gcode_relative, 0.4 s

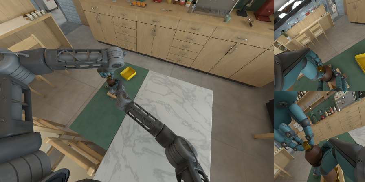R 497 358 131, 6 88 -46, 100 -8 -1, 46, tips 15 16 124, 21 77 126, 4 77 125, -13 73 121. L 496 359 210, 2 -1 -100, 4 -100 1, 16, tips 15 -31 124, 24 -61 126, 5 -62 125, -10 -43 56. Base. Head 25 59. Camera 221 29 676, 47 22 -86, 43 -90 0

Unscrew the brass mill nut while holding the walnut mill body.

T1 G91 G1 X0.0 Y0.0 Z0.0 A0.0 B0.0 C0.0 S31.5
T2 G91 G1 X0.6 Y0.4 Z0.9 A-0.2 B0.0 C24.5 S1.0
